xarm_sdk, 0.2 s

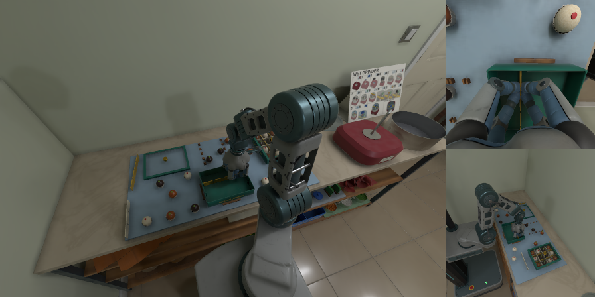R 447 -44 39, 0 1 -100, -72 69 1, 3, tips 0 -11 156, 11 0 157, 0 11 157, -11 0 157. Base. Camera 17 140 705, 66 -20 -73, -29 -96 0
arm.set_servo_cartesian([447.4, -44.3, 38.9, 179.7, 0.6, -133.8])
arm.set_gripper_position(18)
arm.move_thumb(0.0, -11.3, 156.0)
arm.move_index(11.1, 0.0, 156.6)
arm.move_middle(0.0, 11.1, 156.6)
arm.move_ring(-11.1, 0.0, 156.6)
base.move(0.0, 0.0, 0.0)

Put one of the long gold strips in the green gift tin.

arm.set_servo_cartesian([447.3, -44.3, 38.0, 179.7, 0.6, -133.8])
arm.set_gripper_position(0)
arm.move_thumb(0.0, -11.3, 157.0)
arm.move_index(12.1, 0.0, 156.6)
arm.move_middle(0.0, 12.1, 156.6)
arm.move_ring(-10.1, 0.0, 156.6)
